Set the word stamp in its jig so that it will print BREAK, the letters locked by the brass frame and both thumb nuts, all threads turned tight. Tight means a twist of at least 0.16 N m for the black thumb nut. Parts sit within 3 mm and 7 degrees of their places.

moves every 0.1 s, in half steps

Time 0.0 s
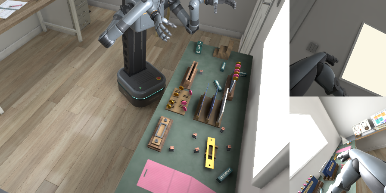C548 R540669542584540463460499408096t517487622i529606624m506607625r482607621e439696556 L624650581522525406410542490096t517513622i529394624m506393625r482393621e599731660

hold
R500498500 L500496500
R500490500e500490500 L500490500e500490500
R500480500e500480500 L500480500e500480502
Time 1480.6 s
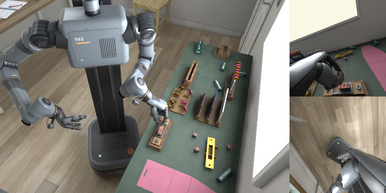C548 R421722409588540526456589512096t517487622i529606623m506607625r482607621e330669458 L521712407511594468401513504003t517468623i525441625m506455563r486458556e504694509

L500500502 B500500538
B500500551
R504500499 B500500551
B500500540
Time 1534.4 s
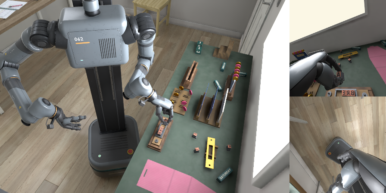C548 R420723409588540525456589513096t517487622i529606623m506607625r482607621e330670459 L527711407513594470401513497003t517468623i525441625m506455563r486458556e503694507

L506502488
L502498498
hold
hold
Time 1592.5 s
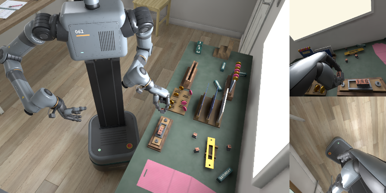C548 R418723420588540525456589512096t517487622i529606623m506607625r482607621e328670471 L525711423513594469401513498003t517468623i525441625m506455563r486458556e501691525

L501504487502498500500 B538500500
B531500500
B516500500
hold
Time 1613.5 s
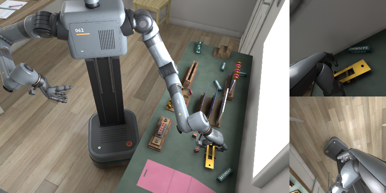C548 R403695432588540525456589513096t517487622i529606623m506607625r482607621e318652488 L587736383502600500400502509029t517485608i527422609m506456575r487460567e533687472

hold
L500502498
L499512496
L499522494
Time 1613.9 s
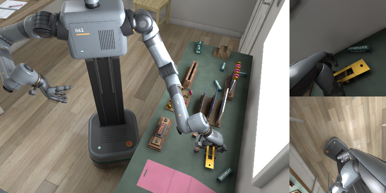C548 R403695432588540525456589513096t517487622i529606623m506607625r482607621e318652487 L587738383502600500400502509029t517485608i527422609m506456575r487460567e533687472

L499526496
L500522498
L500514498
L500508500
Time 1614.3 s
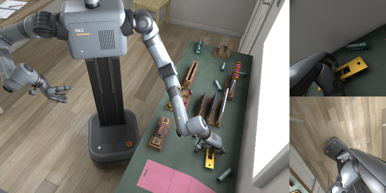C548 R403695432588540525456589513096t517487622i529606623m506607625r482607621e318652487 L587742382502600500400502509029t517485608i527422609m506456575r487460567e532687470

hold
hold
hold
hold
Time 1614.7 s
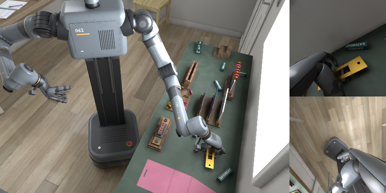C548 R403695432588540525456589513096t517487622i529606623m506607625r482607621e318652487 L587742382502600500400502509029t517485608i527422609m506456575r487460567e532687470

Lt500495499i500505500
hold
Li500505500
Lt500501500i500505500
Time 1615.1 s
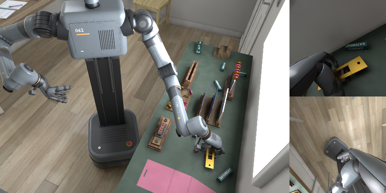C548 R403695432588540525456589513096t517487622i529606623m506607625r482607621e318652487 L587742382502600500400502509022t517481607i526427609m506456575r487460567e532688470

Li500505500
Li500502500
Lt500498499i500501499m500500499r500500499
Lt501494499i500504498m500500497r500500497
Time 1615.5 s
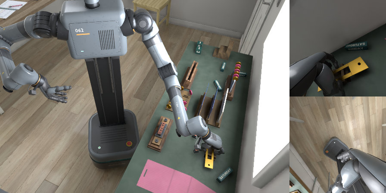C548 R403695432588540525456589513096t517487622i529606623m506607625r482607621e318652487 L587742382502600500400502509021t517482607i526431608m506456575r487460566e532687470

Lt500494499
Lt500496500i500503500m500500497r500500497
Li500504499m500500497r500500497
Lt500496499m500500497r500500497
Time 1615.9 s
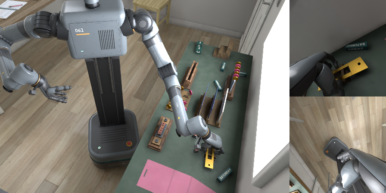C548 R403695432588540525456589513096t517487622i529606623m506607625r482607621e318652487 L587742382502600500400502509019t517479608i526430609m506456571r487460562e532687470

Lt500495499i499507498m500500497
Lt500494498m500500497r500499498
hold
L500496500t501493498i499509497m500500497r500499498
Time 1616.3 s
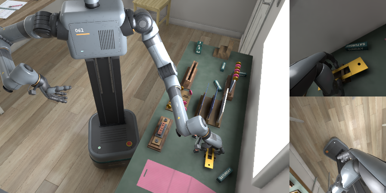C548 R403695432588540525456589513096t517487622i529606623m506607625r482607621e318652487 L587742382502600500400502509019t517479608i526430609m506456567r487459560e532687470

L500486500
L498468502m500500497r500499498
L492448510
L477440526488498492500
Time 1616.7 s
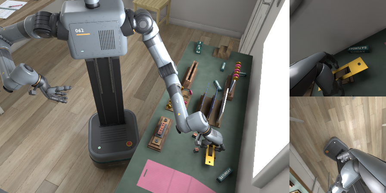C548 R404695431588540525456589513096t517487622i529606623m506607625r482607621e318652487 L585734384503600498400503509019t517479608i526431609m506456564r487458558e532688472

L459444544470498476500t501492497m500499499r500499498
L442452561459498466500e476530629
L432458571457498467500e469518634
L432466569468498477500e464510613
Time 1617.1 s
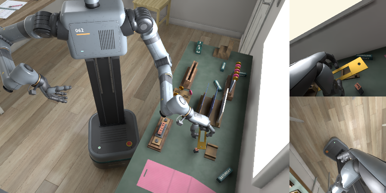C548 R404695432588540525456589513096t517487622i529606623m506607625r482607621e318652487 L572724396524592471404526504019t517479608i526431610m506455563r486457556e527693498

L436476562486498491500e467504579
L451484546498498500500e477500551
L468492530
L481496517
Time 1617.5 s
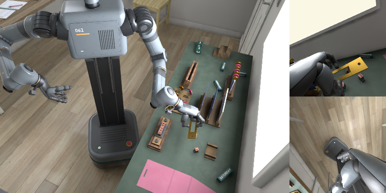C548 R403695431588540525456589513096t517487622i529606623m506607625r482607621e318652487 L563721405525591468404528502019t517479608i526431610m506455563r486457556e522694510

L494498508500500502500
hold
L500500500
hold
B500500495
